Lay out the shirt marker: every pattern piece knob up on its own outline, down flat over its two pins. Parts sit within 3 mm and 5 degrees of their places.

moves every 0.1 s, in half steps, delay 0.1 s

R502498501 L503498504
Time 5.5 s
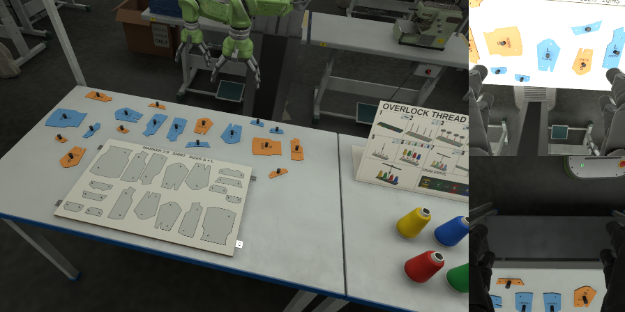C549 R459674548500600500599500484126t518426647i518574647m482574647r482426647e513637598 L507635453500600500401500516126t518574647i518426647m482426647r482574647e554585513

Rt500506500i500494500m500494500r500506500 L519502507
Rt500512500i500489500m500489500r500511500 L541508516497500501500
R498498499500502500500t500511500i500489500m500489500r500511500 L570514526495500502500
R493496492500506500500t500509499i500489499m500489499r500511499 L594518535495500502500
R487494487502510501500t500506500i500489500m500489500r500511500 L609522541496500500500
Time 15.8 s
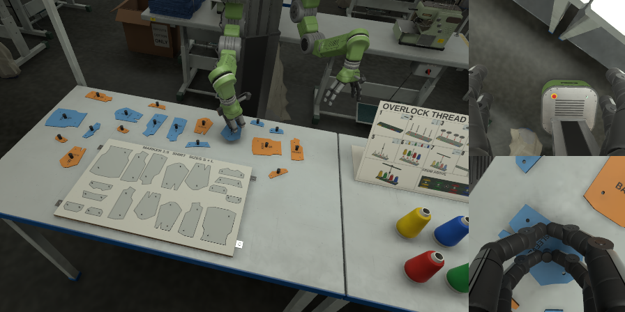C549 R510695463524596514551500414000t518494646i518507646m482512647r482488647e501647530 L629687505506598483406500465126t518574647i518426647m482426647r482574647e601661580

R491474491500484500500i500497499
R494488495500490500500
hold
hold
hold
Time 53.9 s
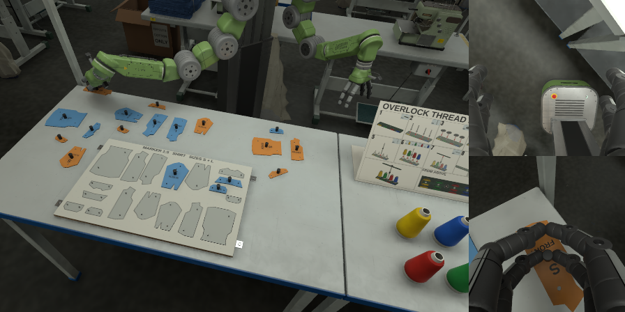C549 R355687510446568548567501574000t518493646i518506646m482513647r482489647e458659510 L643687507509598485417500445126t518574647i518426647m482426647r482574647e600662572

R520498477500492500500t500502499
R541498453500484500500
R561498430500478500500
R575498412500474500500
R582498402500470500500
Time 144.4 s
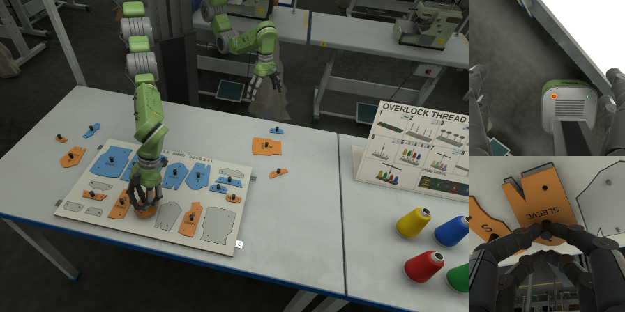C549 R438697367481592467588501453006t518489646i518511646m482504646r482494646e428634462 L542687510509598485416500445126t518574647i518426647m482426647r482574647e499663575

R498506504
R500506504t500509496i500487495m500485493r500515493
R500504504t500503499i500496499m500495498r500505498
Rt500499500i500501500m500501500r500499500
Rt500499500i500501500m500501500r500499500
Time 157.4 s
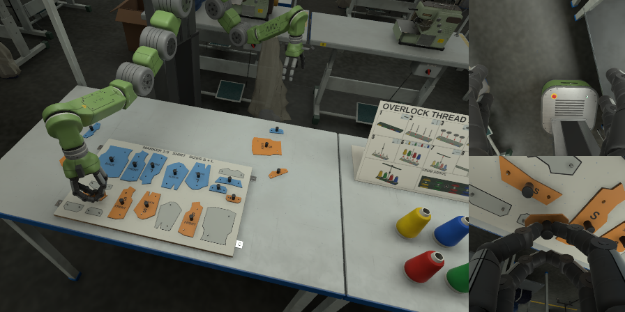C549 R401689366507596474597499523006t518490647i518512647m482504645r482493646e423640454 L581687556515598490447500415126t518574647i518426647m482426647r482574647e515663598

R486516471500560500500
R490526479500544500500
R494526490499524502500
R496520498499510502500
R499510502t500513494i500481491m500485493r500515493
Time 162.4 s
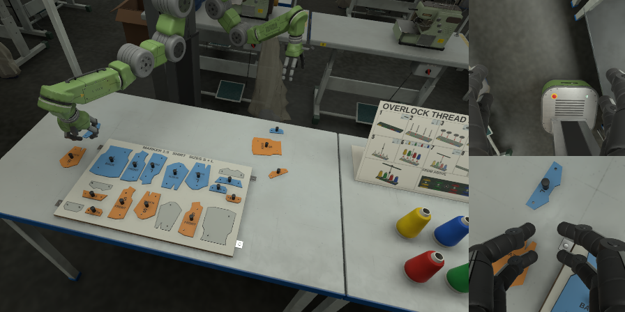C549 R369688441484588545594500534024t518480647i518520646m482520646r482481646e420635481 L581687556515598491447500415126t518574647i518426647m482426647r482574647e515663597

R469518594526482511500
R477522569521488508500
R488524539513492504500
R495520515505496503500
R497510505
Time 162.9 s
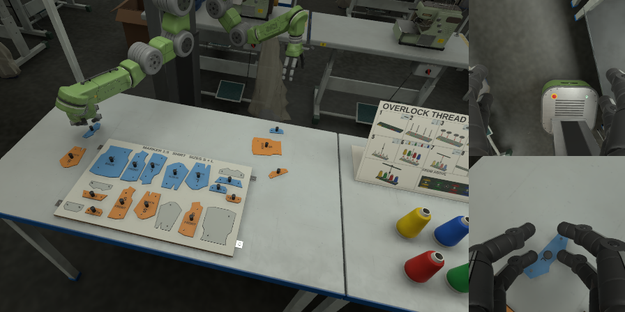C549 R363693460471577557589499546024t518480647i518520646m482520646r482481646e424642488 L581687556515598491447500415126t518574647i518426647m482426647r482574647e515664597

hold
hold
hold
R501512503
R501524503
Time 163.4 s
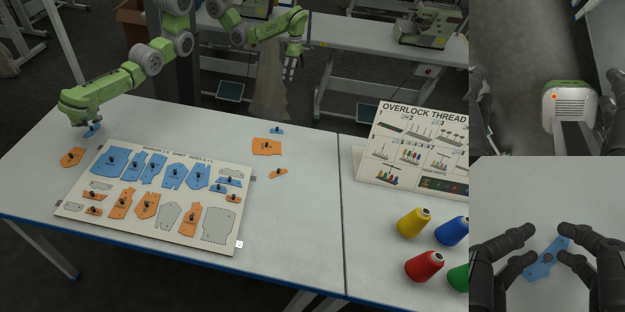C549 R363695460471577557589500546024t518480647i518520646m482520646r482481646e424643488 L581687556515598490447500415126t518574647i518426647m482426647r482574647e515664597

R501524503
R501522503t500503500i500498500m500498500r500502500
R501516503t500505500i500495500m500496500r500504500
R501508503t500505500
R501504503t500505500i500495500m500496500r500504500
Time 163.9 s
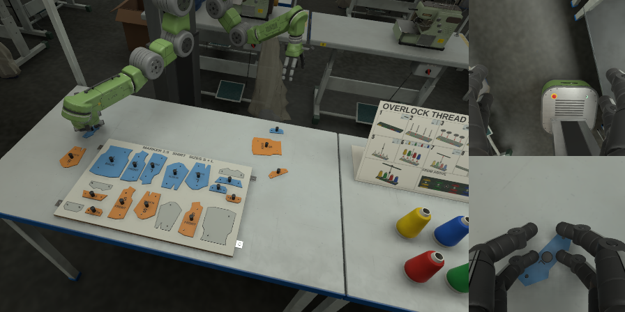C549 R363700460471577557589500546016t518484647i518516646m482517646r482483646e424646488 L581687556515598491447500415126t518574647i518426647m482426647r482574647e515664597

Rt500505500i500495500m500496500r500504500
Rt500505500i500495500m500496500r500504500
R499498502t500505500i500495500m500496500r500504500
Rt500505500i500495500m500495500r500504500
Rt500505500i500495500m500501500r500499500
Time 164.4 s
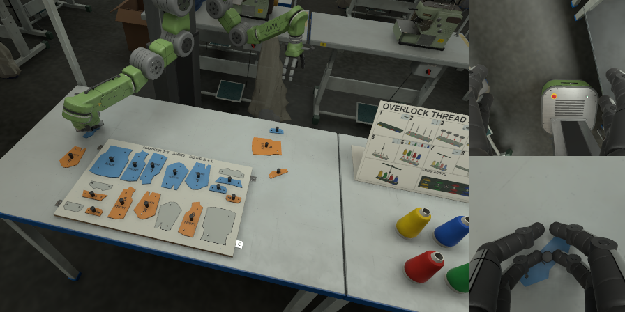C549 R363701460471577557589500546002t518492647i518509647m482513647r482487647e424646488 L581687556515598491447500415126t518574647i518426647m482426647r482574647e515664597

Rt500504500i500495500m500501500r500499500
Rt500501499i500497498m500496498r500504498
R499496502t500505497i500491496m500488496r500512496
R499482502t500503498i500495497m500492498r500508498
R502464501m500493498
R513450497500496500500t500503499
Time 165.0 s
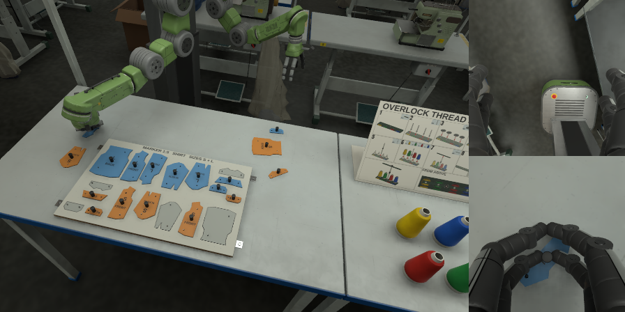C549 R363698460471577557589500546000t518494646i518507646m482512647r482488647e424644489 L581687556515598491447500415126t518574647i518426647m482426647r482574647e515664597

R521444493500492500500
R526456488500490500500
R523474489502492501500
R514490494
R504498500501498498500
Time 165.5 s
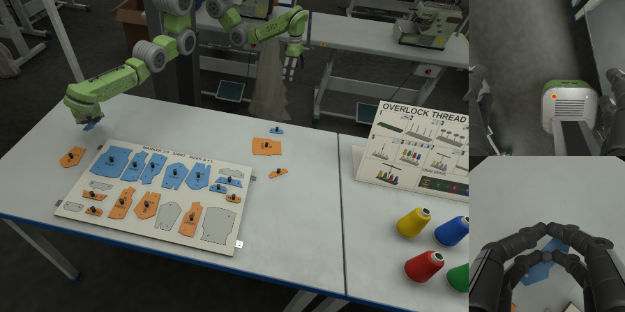C549 R368688457466576555586500552000t518494646i518507646m482512647r482488647e428639490 L581687556515598491447500415126t518574647i518426647m482426647r482574647e515664597

hold
hold
hold
R507498499499498502500
R518498495499494502500i500496499
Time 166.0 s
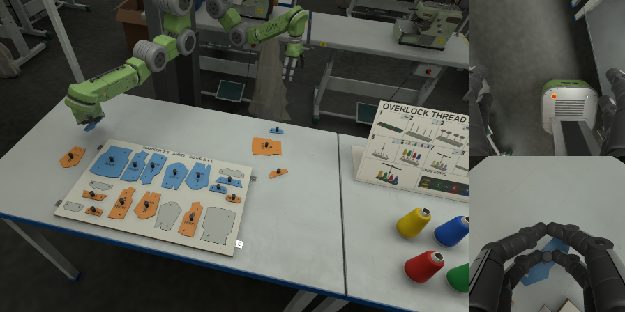C549 R369688457467577555585500552000t518494646i518507646m482512647r482488647e428639490 L581687556515598491447500415126t518574647i518426647m482426647r482574647e515664597

R544498488500486500500e525512512
R571498477500476500500t500502499e539518519
R598498468500468500500i500496498e550520525
R616498464500462500500e552520526
R621498462500460500500e548514524
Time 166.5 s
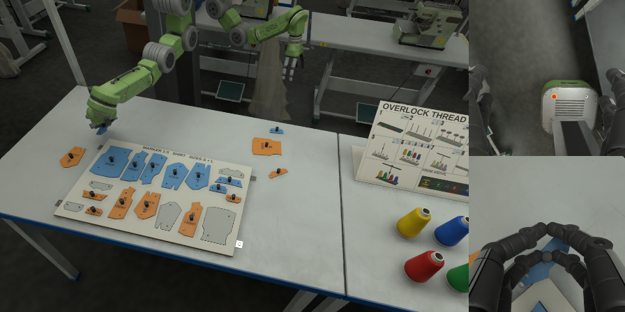C549 R384687451457577548575501567000t518494646i518507646m482512647r482488647e437642494 L581687556515598491447500415126t518574647i518426647m482426647r482574647e515664597

R622500460501460498500
R622500460501460498500
R621500459500460500500
R621500459498460499500
R622500460499458497500
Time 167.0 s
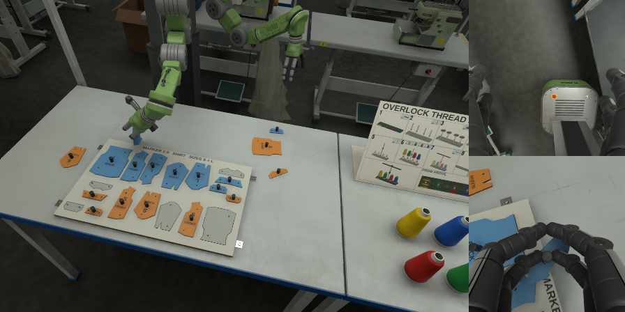C549 R417687439441576528544501590000t518494646i518507646m482512647r482488647e449644499 L581687556515598491447500415126t518574647i518426647m482426647r482574647e515664597

R622500460501458498500
R623498458501460498500
R623498458499460497500
R621500459499458497500
R621500459498458499500
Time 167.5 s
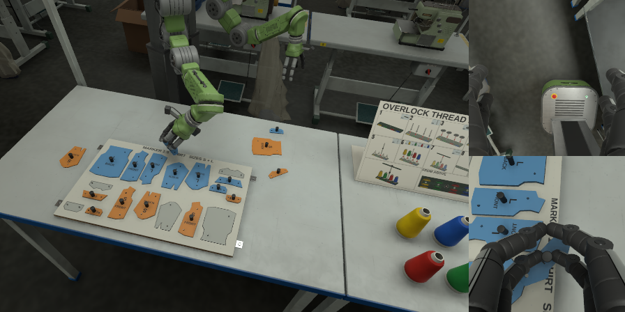C549 R451687427435576504506501600000t518494646i518507646m482512647r482488647e460645495 L581687556515598491447500415126t518574647i518426647m482426647r482574647e515664597

R621498459498458499500
R621498459499458497500
R621498457499458497500
R619500458499458497500
R610506463499460497500
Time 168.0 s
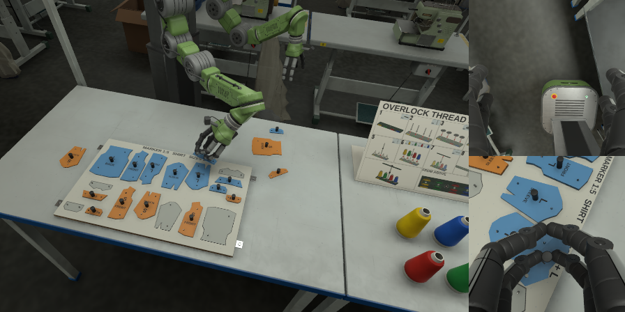C549 R487688414439576476464500593000t518494646i518507646m482512647r482488647e478646487 L581687556515598491447500415126t518574647i518426647m482426647r482574647e515664597

R588518470499468497500
R562526477499478497500
R533526487499486497500
R513520495
R501510498
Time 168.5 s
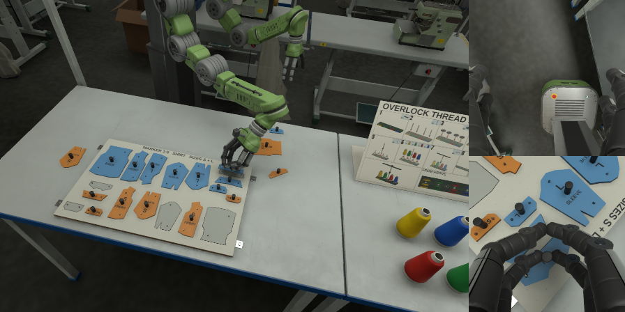C549 R506694408446576464445500583000t518494646i518507646m482512647r482488647e485648485 L581687556515598490447500415126t518574647i518426647m482426647r482574647e515664597

Ri500497499
R497500501498500499500
R499498502
hold
hold
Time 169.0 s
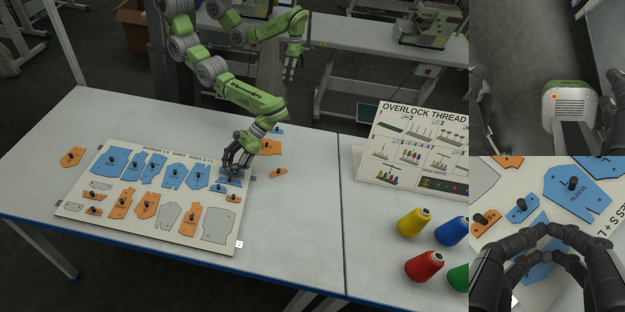C549 R506695407447576463444501583000t518494646i518507646m482512647r482488647e485648485 L581687556515598490447500415126t518574647i518426647m482426647r482574647e515664597

R497498501
R497500501499500497500
R497502501
R497504501
R499506502
R499508502
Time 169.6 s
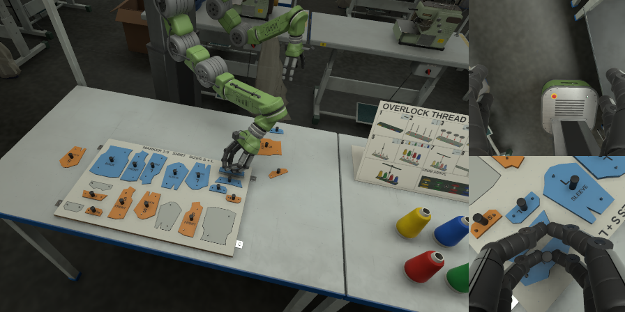C549 R505696407448577463444502583000t518494646i518507646m482512647r482488647e484649485 L581687556515598490447500415126t518574647i518426647m482426647r482574647e515664597

R499508502
R499506502
R499504502t500498499i500501499m500497498r500503498
Rt500491500i500508500m500503499r500497499
Rt500486501i500513501m500507500r500493500
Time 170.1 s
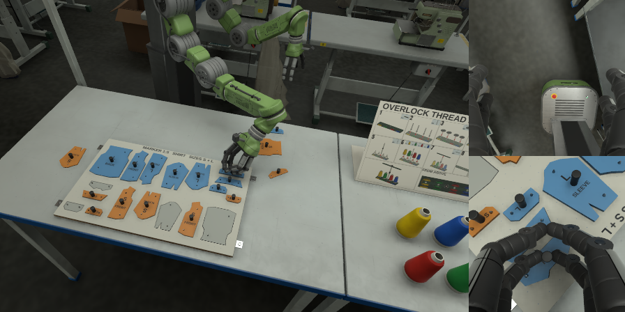C549 R506698407447577463445502583000t518493646i518507646m482512647r482488647e484650485 L581687556515598490447500415126t518574647i518426647m482426647r482574647e515664597

Rt500488501i500512501m500508500r500492500
hold
Rt500499500i500503500m500503500r500497500
hold
hold
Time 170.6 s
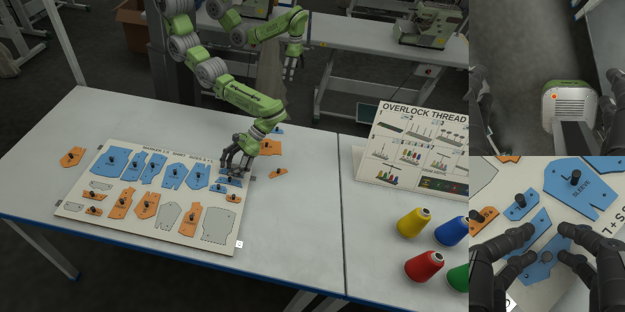C549 R505698407448577463444502583024t518480647i518520647m482520646r482480647e484650485 L581687556515598490447500415126t518574647i518426647m482426647r482574647e515664597

hold
hold
hold
R497498501
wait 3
R498486504
R498470504
R505458509502498496500
R514456522506498492500
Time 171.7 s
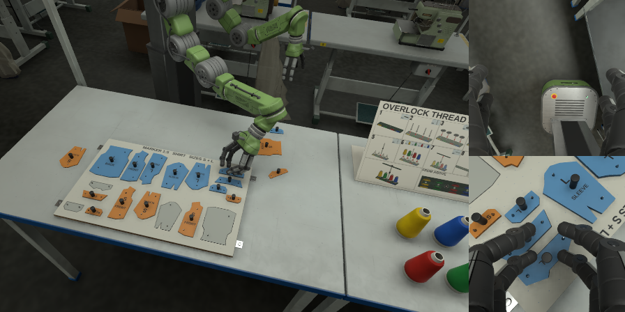C549 R506694407448577463444502583024t518480647i518520647m482520646r482480647e484648486 L581687556515598491447500415126t518574647i518426647m482426647r482574647e515664597

R530466544512498484500
R547482563518498478500
R559494578522496469500
R568500589527496464500
R570504593529496463500
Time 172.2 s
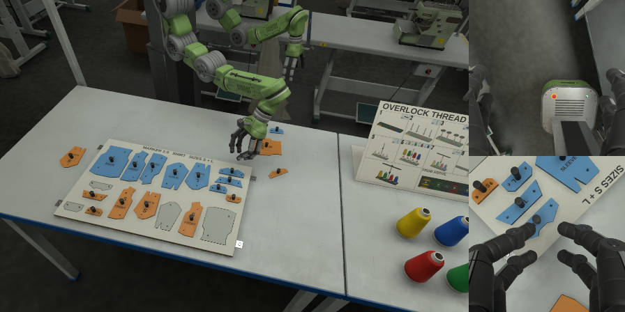C549 R518688423467591474442502581024t518480647i518520647m482520646r482480647e482645491 L581687556515598491447500415126t518574647i518426647m482426647r482574647e515664597

R572504594529494463500
R570506593529494463500
R569506594529494463500
R570502593531494464500
R570496593531494464500
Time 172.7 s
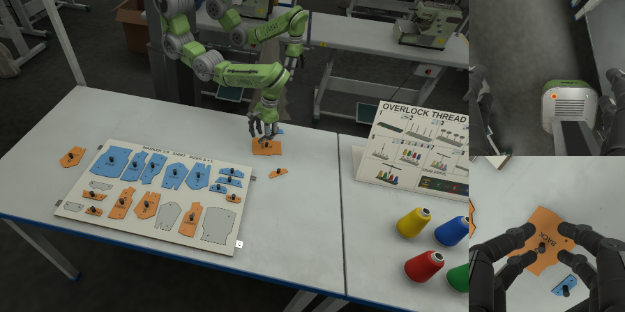C549 R536690446497600496438501579024t518480647i518520647m482520646r482480647e481649496 L581687556515598490447500415126t518574647i518426647m482426647r482574647e515664597

R569496590531494464500
R565502586529496468500
R550512569524496474500
R536522549519498480500
R520522528511500487500
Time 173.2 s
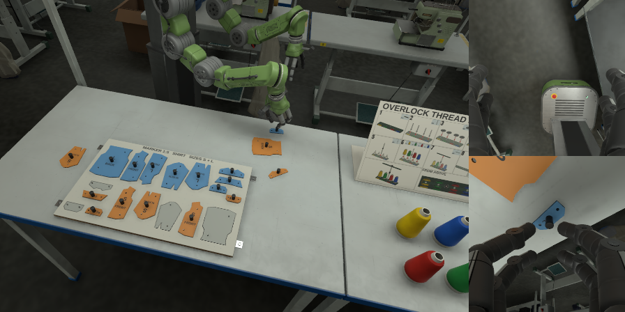C549 R556691471526594523434500575024t518480647i518520647m482520646r482480647e480659499 L581687556515598490447500415126t518574647i518426647m482426647r482574647e515664597

R507518512504500493500
R500510504
hold
hold
R498512499
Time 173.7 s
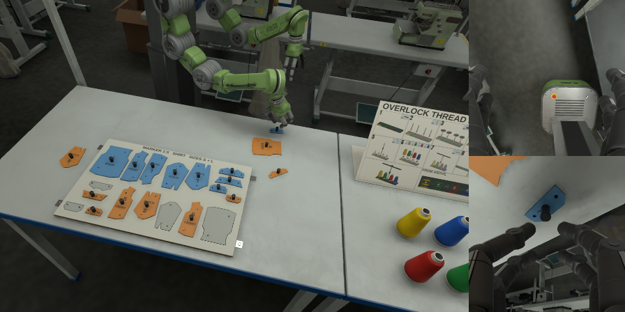C549 R558695473531592526434500575024t518480647i518520647m482520646r482480647e479662500 L581687556515598490447500415126t518574647i518426647m482426647r482574647e515664597

R498526499502500501500
R500528500
R500522500501500498500t500504500i500497500m500498500r500503500
R497516501t500506500i500495500m500495500r500505500
R497510501t500506500i500495500
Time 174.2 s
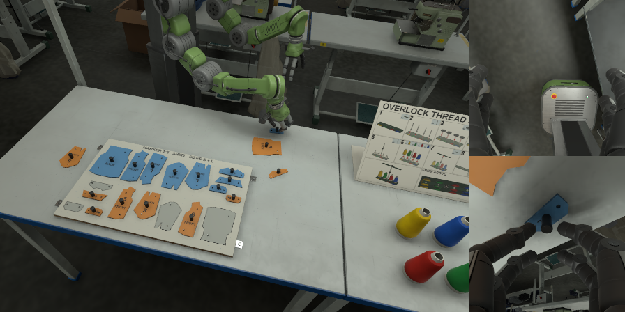C549 R558701473531591527434500575021t518482647i518519647m482519646r482481647e479664500 L581687556515598490447500415126t518574647i518426647m482426647r482574647e515664597

Rt500506500i500495500m500495500r500505500
Rt500506500i500494500m500495500r500505500
Rt500506500i500495500m500495500r500505500
Rt500501499i500499499m500495500r500505500
Rt500500499m500495500r500505500
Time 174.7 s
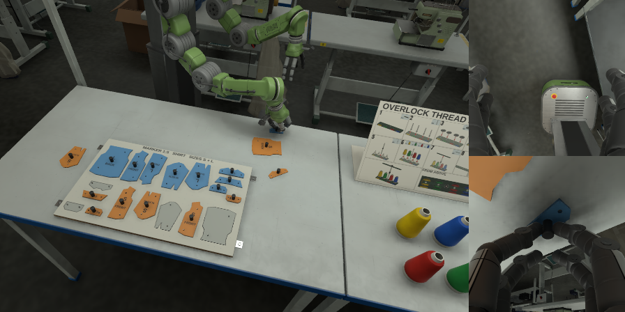C549 R558702473531591527434500575009t518489648i518514648m482513647r482487647e479664500 L581687556515598490447500415126t518574647i518426647m482426647r482574647e515664597

Ri500499499m500495500r500505500
Rm500495500r500505500
Rt500502499i500498499m500499499r500502499
Rt500507497i500490496m500493496r500508496
Rt500512495i500483493m500486492r500515492
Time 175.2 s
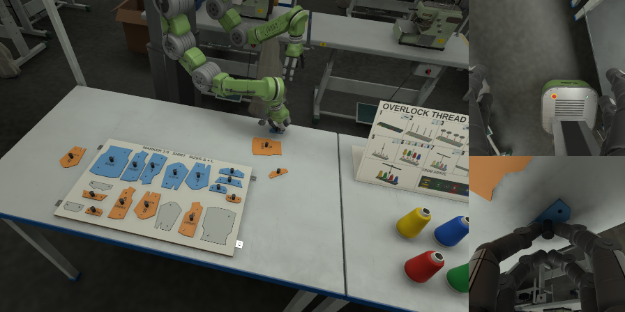C549 R558702473531591527434500575010t518489647i518514647m482507647r482493647e479664500 L581687556515598490447500415126t518574647i518426647m482426647r482574647e515664597

R497496501t500514493i500480491m500482490r500518490
R497482501m500483491
R498464499t500513494
R493448492500506500500
R486444482500512500500
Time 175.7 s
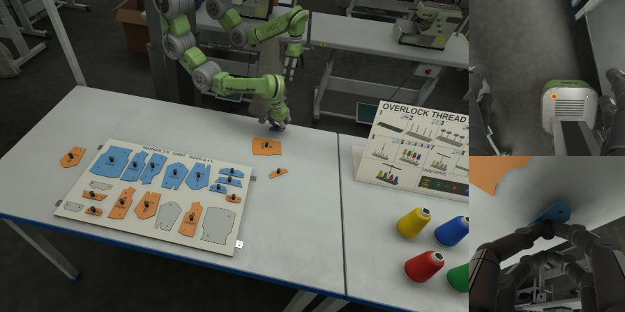C549 R558696472531591527435500576007t518491646i518513646m482506645r482495645e479662499 L581687556515598490447500415126t518574647i518426647m482426647r482574647e515664597

R484456479500514500500
R484474479500514500500
R489488486
hold
hold
